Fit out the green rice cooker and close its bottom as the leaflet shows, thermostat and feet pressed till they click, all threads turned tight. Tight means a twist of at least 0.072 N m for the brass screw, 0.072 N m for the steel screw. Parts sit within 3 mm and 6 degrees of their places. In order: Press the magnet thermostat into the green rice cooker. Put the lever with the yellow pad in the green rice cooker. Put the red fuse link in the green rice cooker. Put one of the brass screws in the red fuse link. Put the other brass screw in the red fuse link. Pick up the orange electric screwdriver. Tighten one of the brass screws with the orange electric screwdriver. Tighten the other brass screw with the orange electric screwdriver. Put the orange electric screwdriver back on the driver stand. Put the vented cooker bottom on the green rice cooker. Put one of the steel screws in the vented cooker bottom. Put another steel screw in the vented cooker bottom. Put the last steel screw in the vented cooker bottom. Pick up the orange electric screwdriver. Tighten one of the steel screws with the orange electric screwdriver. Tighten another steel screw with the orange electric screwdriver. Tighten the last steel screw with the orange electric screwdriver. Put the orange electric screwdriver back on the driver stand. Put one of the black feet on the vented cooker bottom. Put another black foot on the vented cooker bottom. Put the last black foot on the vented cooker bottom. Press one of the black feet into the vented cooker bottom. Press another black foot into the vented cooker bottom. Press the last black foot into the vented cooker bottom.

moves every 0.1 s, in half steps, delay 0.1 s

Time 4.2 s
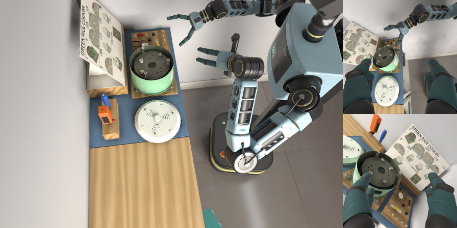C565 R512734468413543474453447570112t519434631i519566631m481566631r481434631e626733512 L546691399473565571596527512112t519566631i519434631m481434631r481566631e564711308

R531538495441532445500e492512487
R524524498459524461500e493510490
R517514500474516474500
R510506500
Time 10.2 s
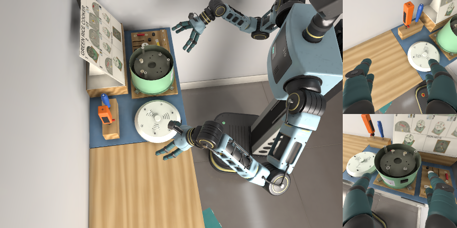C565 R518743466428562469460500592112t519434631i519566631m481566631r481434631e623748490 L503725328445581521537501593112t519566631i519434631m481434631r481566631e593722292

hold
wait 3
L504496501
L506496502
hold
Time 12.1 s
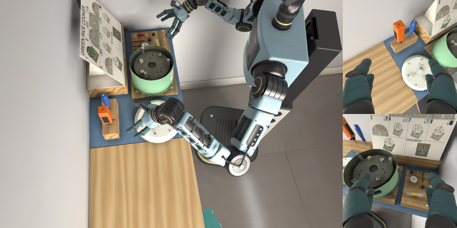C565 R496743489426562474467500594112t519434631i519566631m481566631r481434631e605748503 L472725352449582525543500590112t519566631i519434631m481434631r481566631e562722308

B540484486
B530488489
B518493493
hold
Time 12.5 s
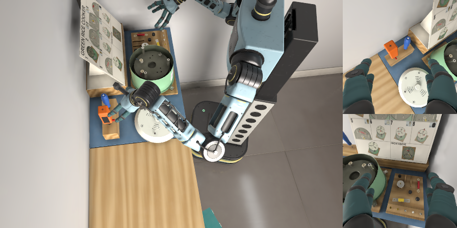C565 R484743503425562476470501596112t519434631i519566631m481566631r481434631e593748513 L455725366450582526546500589112t519566631i519434631m481434631r481566631e542722320

hold
hold
hold
hold
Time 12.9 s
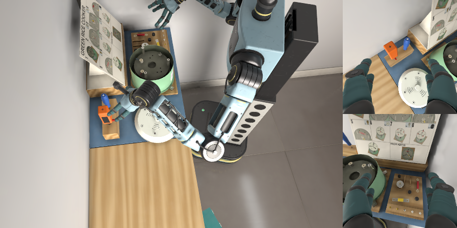C565 R486742502425562477471500596112t519434631i519566631m481566631r481434631e592748514 L456725366449582527547500588112t519566631i519434631m481434631r481566631e540722321

hold
hold
hold
hold
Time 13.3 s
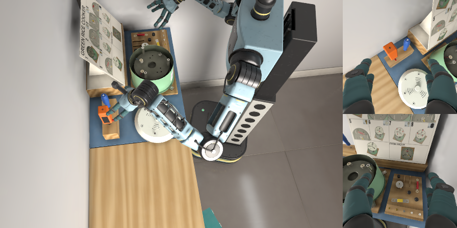C565 R484743503425562477471500596112t519434631i519566631m481566631r481434631e592748514 L455725367450582527547500588112t519566631i519434631m481434631r481566631e539722321

hold
hold
hold
hold
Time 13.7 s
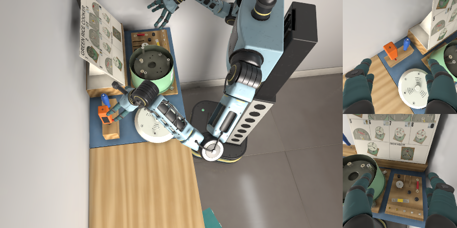C565 R485743503425562477471500596112t519434631i519566631m481566631r481434631e592748514 L455725366450582527547500588112t519566631i519434631m481434631r481566631e539722321

R497510498500496500500t500502500i500498500m500498500r500502500
R491522496501490498500t500511500i500489500m500489500r500511500
R479542492502480497500t500512500i500488500m500488500r500512500
R468560489504472495500t500511500i500489500m500489500r500511500
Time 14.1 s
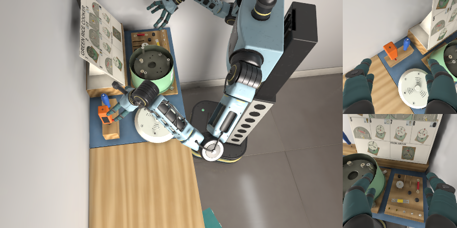C565 R484745502426562475468500595104t519440632i519560632m481560632r481440632e591748514 L456725366449582527547500588112t519566631i519434631m481434631r481566631e539722321

R458576487505464494500t500511500i500489500m500489500r500511500
R455584484505460494500t500511500i500489500m500489500r500511500
R450590484506458492500t500511500i500489500m500489500r500511500
R451590482506458492500t500509500i500490500m500490500r500511500
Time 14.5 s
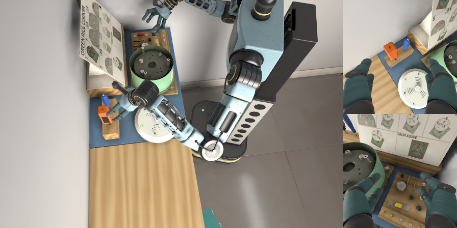C565 R477757500434566463450499587077t519454631i519547632m481547632r481453632e586747517 L455725366449582527547500588112t519566631i519434631m481434631r481566631e539722321

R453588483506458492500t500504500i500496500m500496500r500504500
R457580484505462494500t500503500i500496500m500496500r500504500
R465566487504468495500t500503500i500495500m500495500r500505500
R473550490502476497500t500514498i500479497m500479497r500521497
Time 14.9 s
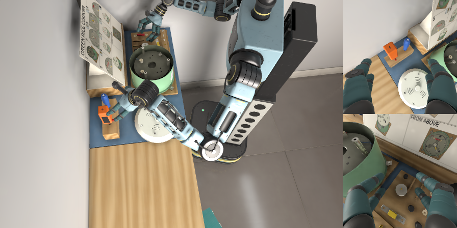C565 R469771497447569452432500574064t519461631i519541632m481541632r481460632e576745517 L455725366449582527547500589112t519566631i519434631m481434631r481566631e539722321

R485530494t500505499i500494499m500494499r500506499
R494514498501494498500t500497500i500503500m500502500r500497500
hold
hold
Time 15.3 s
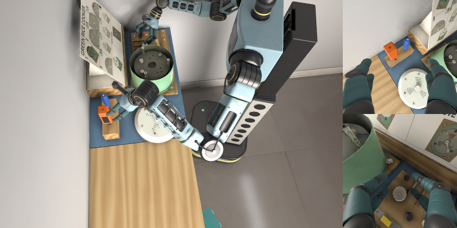C565 R467776495452570448427500568052t519465631i519534631m481533631r481467631e570743517 L455725366449582527547500588112t519566631i519434631m481434631r481566631e539722321

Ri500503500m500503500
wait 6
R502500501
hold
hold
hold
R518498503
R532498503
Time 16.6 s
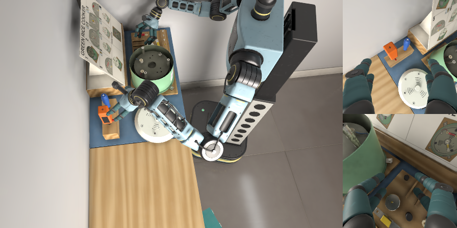C565 R467776496452571448427500568060t519462631i519538631m481538631r481462631e569743517 L455725366449582527547500588112t519566631i519434631m481434631r481566631e539722321

R545498506
R548498505
R538498503
hold
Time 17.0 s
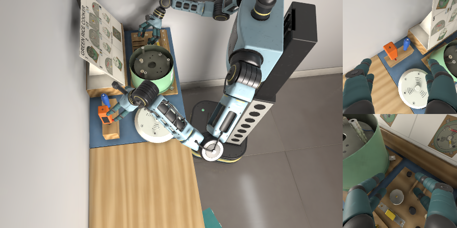C565 R472776496452571448427500568060t519462631i519538631m481538631r481462631e575744518 L455725366450582527547500588112t519566631i519434631m481434631r481566631e539722321

hold
hold
hold
hold
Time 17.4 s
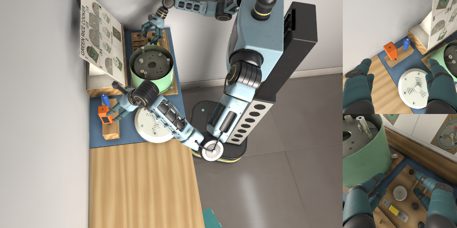C565 R474776496452571448427500568060t519462631i519538631m481538631r481462631e577745518 L455725366450582527547500588112t519566631i519434631m481434631r481566631e539722321

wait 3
R502512501
R502526501
R502542501
R503550500
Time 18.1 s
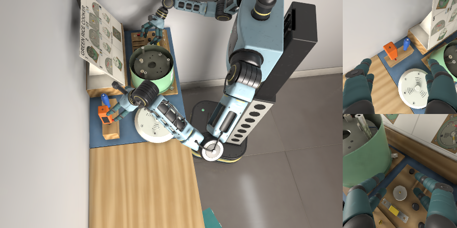C565 R474777496452571448427500568060t519462631i519538631m481538631r481462631e577745518 L455725366449582527547500588112t519566631i519434631m481434631r481566631e539722321

R503552500
R503546500
R503530500
hold
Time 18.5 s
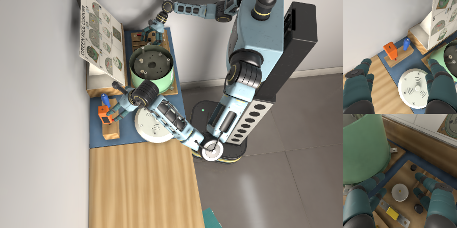C565 R474785496452571448427500568060t519462631i519538631m481538631r481462631e577746516 L455725366449582527547500588112t519566631i519434631m481434631r481566631e539722321

hold
R503502502t500506500i500494500m500494500r500506500
Rt500512500i500488500m500488500r500512500
Rt500512500i500488500m500488500r500512500
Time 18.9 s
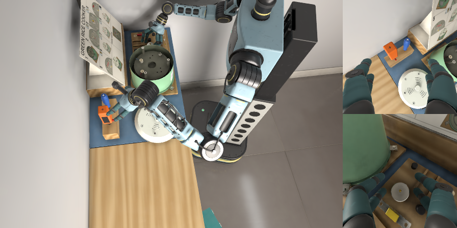C565 R475787496452571448427500568059t519463631i519538631m481537631r481463631e577746516 L455725366449582527547500588112t519566631i519434631m481434631r481566631e539722321

Rt500503499i500495499m500495499r500505499
Rt500514496i500479494m500479494r500521494
Rt500505499i500492498m500492498r500508498
Rt500516496i500478493m500476492r500524492
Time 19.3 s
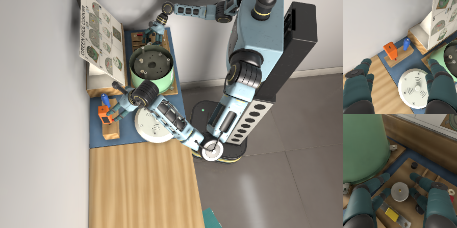C565 R475788496452571448427500568035t519474630i519525630m481526631r481473631e577746516 L455725366450582527547500588112t519566631i519434631m481434631r481566631e539722321

Rt500519492i500472486m500463482r500538482
Rt500495502i500508503m500499501r500502501
Rm500499501
hold
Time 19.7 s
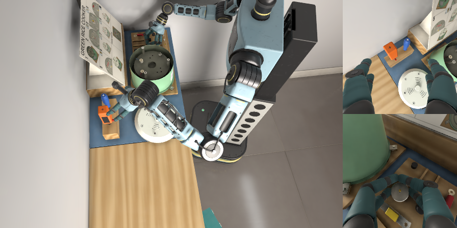C565 R475788496452571448427500568000t519490626i519504624m481525631r481474631e577746516 L455725366449582527547500588112t519566631i519434631m481434631r481566631e539722321

Ri500511503m500497500r500503500
Rm500496500r500504499
Rt500499500
Rm500495499r500505499
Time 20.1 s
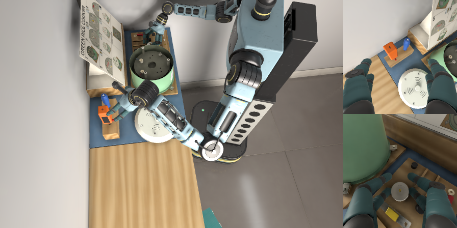C565 R475787497452571448427500568031t519476631i519524631m481527632r481473632e577746516 L455725366449582527547500588112t519566631i519434631m481434631r481566631e539722321

R500496500
R500480500m500494499r500505499
R502458501r500506499
R502422501m500494498
R503392500500498500500r500507498
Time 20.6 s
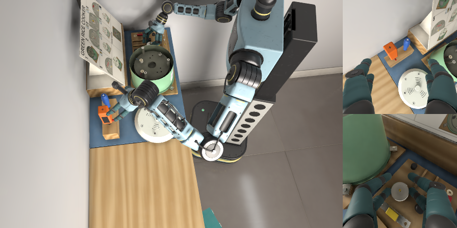C565 R474785497452571448427500568032t519476631i519524631m481527632r481473632e577746516 L455725366450582527547500588112t519566631i519434631m481434631r481566631e539722321

R503370500m500493498
R502358497500496500500
R502354487500496500500r500507498
R506360472m500492498r500508498
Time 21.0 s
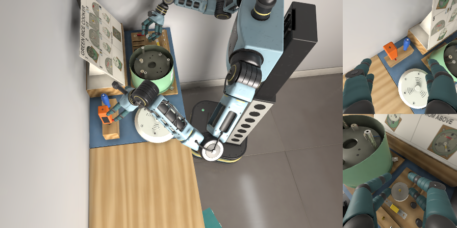C565 R475767496452571448426500568032t519476631i519524631m481526631r481474631e576743520 L455725366449582527547500588112t519566631i519434631m481434631r481566631e539722321

R507382439500494500500
R510414404500494500500m500491498
R512458378500494500500
R513496363498494499500r500509498
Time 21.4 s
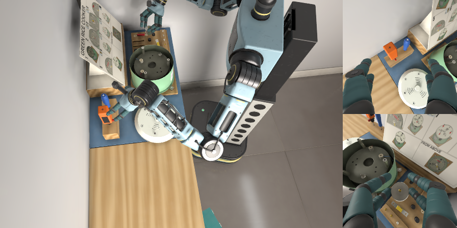C565 R475748489454571447425500566032t519476631i519524631m481526631r481474631e570740522 L455725366449582527547500588112t519566631i519434631m481434631r481566631e539722321

R514526362497494500500m500490498
R514542362497494500500
R514550365499494502500r500510498
R514548372499494502500m500490498
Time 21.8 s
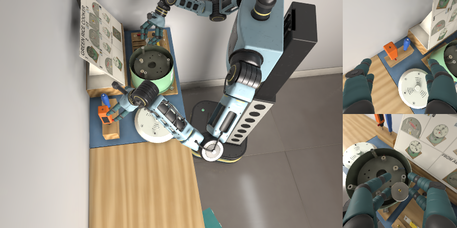C565 R477750467456571446423500564032t519476631i519524631m481526631r481474631e568744514 L455725366450582527547500589112t519566631i519434631m481434631r481566631e539722321

R513542391m500489498
R511532417500496500500
R508520449r500511497
Rm500489497
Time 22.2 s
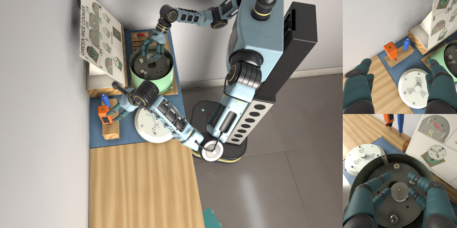C565 R478757449457571445421500562032t519476631i519524631m481526631r481474631e568747506 L455725366450582527547500589112t519566631i519434631m481434631r481566631e539722321

Rr500512497
Rm500488497
Rr500512497
hold
Rr500513497
Rm500487496
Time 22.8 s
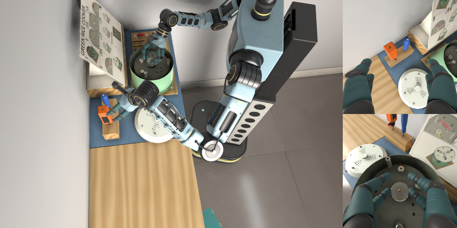C565 R479758446457571444421500561032t519476631i519524631m481526631r481474631e568747504 L455725366450582527547500588112t519566631i519434631m481434631r481566631e539722321

hold
Rr500514497
hold
Rm500487496
hold
Rm500486496r500515496
hold
